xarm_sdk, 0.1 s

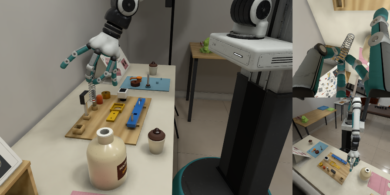R 684 132 271, 46 9 -88, -20 98 -1, 18, tips 0 -17 146, 95 -31 143, 10 14 146, -10 14 146, -89 -29 145. Base. Camera 643 821 519, -18 -88 -43, -98 20 1
arm.set_servo_cartesian([684.0, 131.5, 271.2, -179.5, 27.9, -168.3])
arm.set_gripper_position(96)
arm.move_thumb(0.0, -16.7, 146.0)
arm.move_index(94.7, -30.9, 143.3)
arm.move_middle(10.5, 13.8, 146.4)
arm.move_ring(-9.9, 13.6, 146.4)
arm.move_little(-89.0, -29.2, 145.0)
base.move(0.0, 0.0, 0.0)

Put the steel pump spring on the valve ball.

arm.set_servo_cartesian([675.4, 196.8, 279.1, -180.0, 27.9, -162.6])
arm.set_gripper_position(15)
arm.move_thumb(0.0, -1.0, 137.1)
arm.move_index(100.2, -32.3, 139.7)
arm.move_middle(4.1, 2.0, 139.7)
arm.move_ring(-3.8, 1.6, 139.7)
arm.move_little(-89.8, -29.1, 145.1)
base.move(0.1, 0.0, 0.0)
